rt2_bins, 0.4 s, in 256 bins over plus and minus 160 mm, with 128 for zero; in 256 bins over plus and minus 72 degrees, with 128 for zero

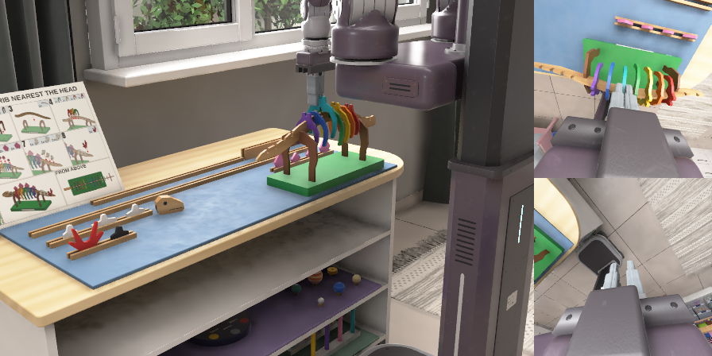R 145 -440 1008, 0 0 -100, -47 -88 0, 16. L 348 -13 947, 0 0 -100, -1 -100 0, 5. Base. Camera -695 1237 1280, 66 -68 -31, -72 -69 -2

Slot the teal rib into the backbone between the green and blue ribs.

0 128 128 128 128 128 128 210 129 128 123 128 128 129 254 128 128 128
